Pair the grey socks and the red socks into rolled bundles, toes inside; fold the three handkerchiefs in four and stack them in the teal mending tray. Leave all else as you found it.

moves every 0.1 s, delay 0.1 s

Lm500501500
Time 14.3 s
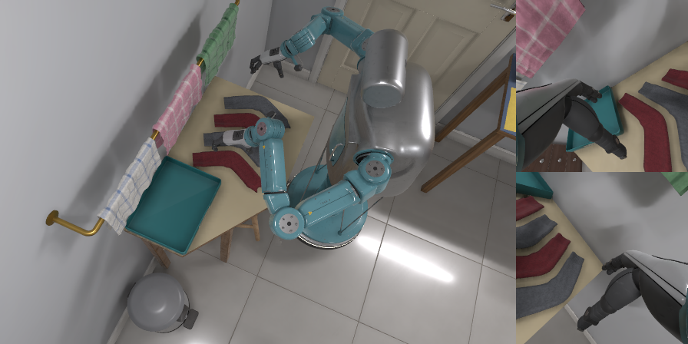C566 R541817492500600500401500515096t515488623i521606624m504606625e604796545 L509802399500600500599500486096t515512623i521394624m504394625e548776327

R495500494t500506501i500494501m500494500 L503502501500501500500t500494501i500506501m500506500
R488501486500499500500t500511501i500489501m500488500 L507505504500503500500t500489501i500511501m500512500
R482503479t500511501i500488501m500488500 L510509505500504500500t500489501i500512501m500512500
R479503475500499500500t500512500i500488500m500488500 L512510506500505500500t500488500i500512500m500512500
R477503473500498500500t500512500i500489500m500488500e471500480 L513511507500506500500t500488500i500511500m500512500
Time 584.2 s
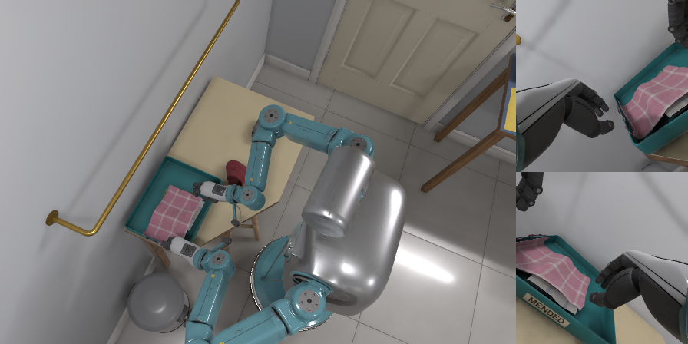C566 R483829365462591515416459535021t515529625i521564625m504564625e543789419 L463826319462591516584541465020t515470624i521436626m504436625e490768234

hold
hold
R500500500
B500501499
B502508495
L500500499 B507520487
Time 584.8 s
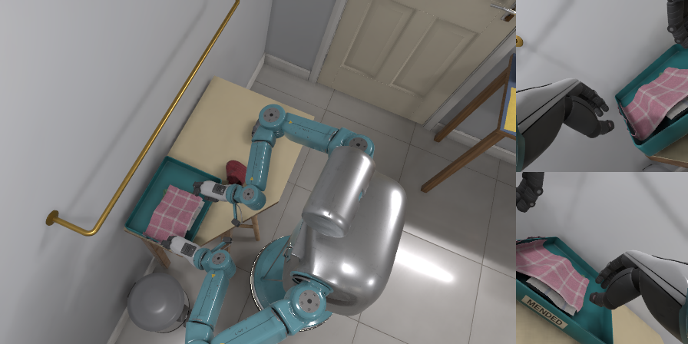C566 R483827365462591515416459536021t515529625i521564625m504564625e542788419 L463825319462591516584541464020t515470624i521436626m504436625e490767234

B511534477
B515545469
B518552465
B519555463
B518555463
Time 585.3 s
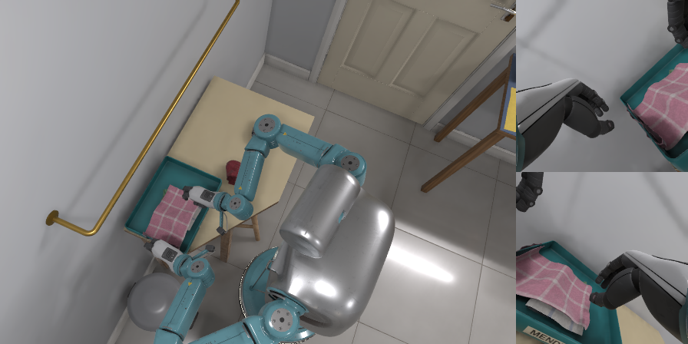C566 R473827360464591519420459544021t515529625i521564625m504564625e538788409 L448825316464591520580541456020t515470624i521436626m504436625e469767229

B517550466
B514541472
B510529480
B505515489
R502499501500500500500
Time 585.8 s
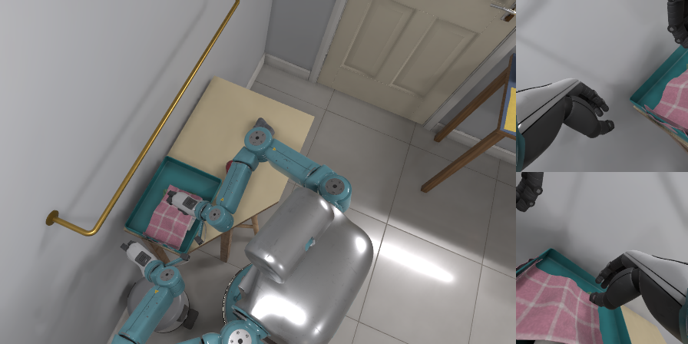C566 R461828355467591523425459552021t515529625i521564625m504564625e531788396 L432825314467591523575541448020t515470624i521436626m504436625e441767226

hold
hold
hold
hold
hold
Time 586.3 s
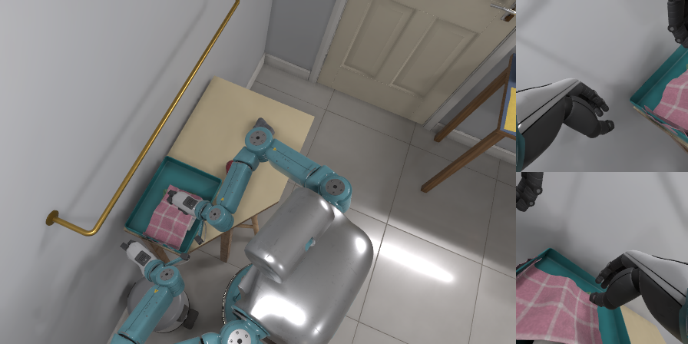C566 R461827356467591523425459552021t515529625i521564625m504564625e531788396 L433825314467591523575541448020t515470624i521436626m504436625e440767226

hold
R501500497500493498500t500495500i500505500m500506500 L500501502500506498500t500506500i500495500m500494500
R502500494500487496500t500491500i500509500m500509500 L499501503500511496500t500509500i500491500m500491500
R503499493501484495500 L499501504499514495500
R503499493501484494500 L500501504499515495500
R503500493501484494500 L499502504499515495500
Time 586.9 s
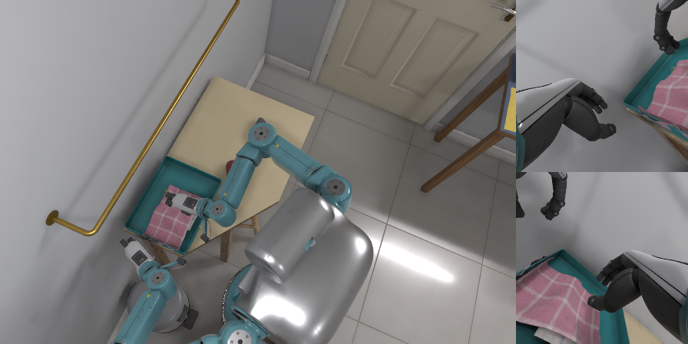C566 R462827353468593518415464538037t515521625i521573625m504573625e533786399 L433826316476593527568536436036t515478624i521428626m504428625e442766221

R502500493501484495500e507488510 L499501505499515495500
R503500492501484495500e506487509 L500501505499515495500
R503500492501484495500 L500501505499515495500
R502500492501485495500 L499501505498515495500
R502499493502485495500 L499502505498515496500
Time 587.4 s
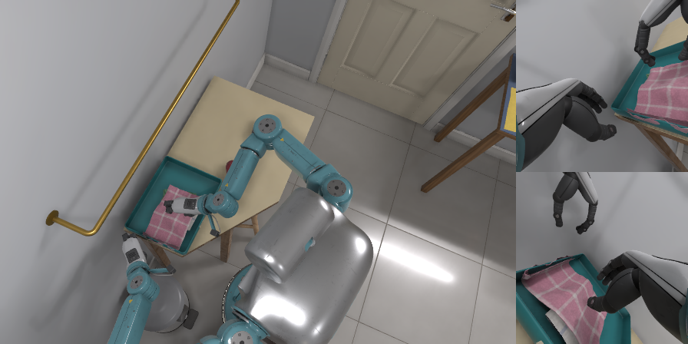C566 R464827349473596512405472511038t515520625i521573625m504573625e537780404 L433827318492595529551529419037t515479624i521427626m504427625e444763216

R502499493503485495500 L500502505498515496500e498489506
R502500492503484495500 L501502505497515496500e497486510
R501501491503484495500 L501502506497515497500e495478518
R501501491503485495500e499495501 L501502507497514498500e495469527
R500502492502487496500e496490499 L501503506497512499500e497470528
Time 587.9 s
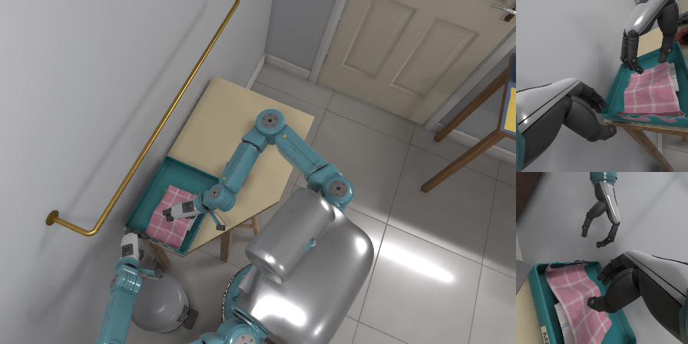C566 R465828344479597510403481482038t515520625i521573625m504573625e538774406 L434828321505597525528522407037t515479624i521427626m504427625e443755222

R499501492502489497500e497489499 L498501505498509501500e498484518
R500501492502490497500e495489497 L499502504498508501500e497507504
R499503490503488497500 L502504504498510500500e496526495
R498504488504486496500 L504505505498512501500
R497503487504485496500 L503504506498513502500
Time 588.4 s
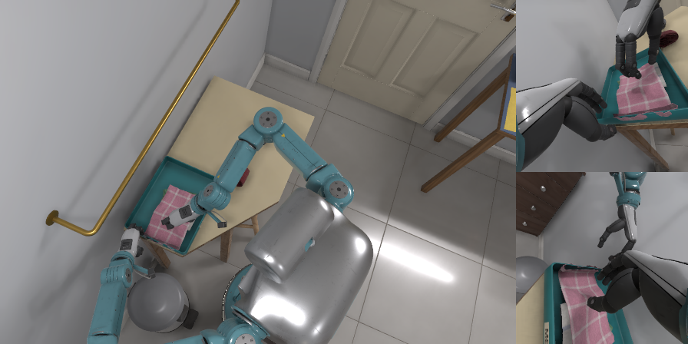C566 R465829340483598510409488460038t515520625i521573625m504573625e536770405 L434829324509598519511518402037t515479624i521427626m504427625e441752228

R498503487504485496500 L504503507498513502500
R497503487504485497500 L504505507498512502500
R497504487505485497500 L503505507499512503500
R498504487505485497500 L503505506499512503500
R498504487505485497500e489488486 L503505506499511503500
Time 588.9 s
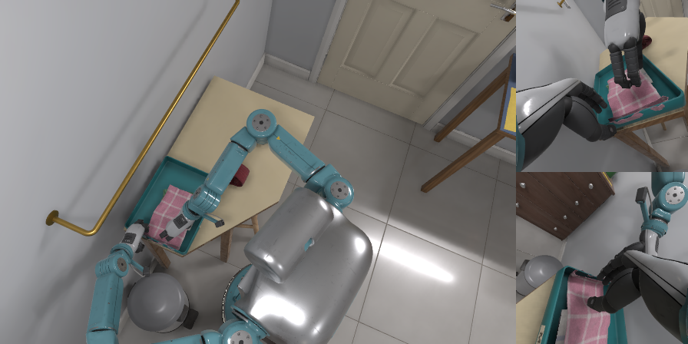C566 R463831333486598515423499436038t515520625i521573625m504573625e530764399 L436831327508599514487515402037t515479624i521427626m504427625e439761231

R498504487505486498500e489489485 L503505506499510503500
R498504487505486499500 L502505505499509503500
R498506488505487499500 L502507504499507502500
R497506489504488499500 L501506504499506502500
R498506490503490499500 L501506503499505501500
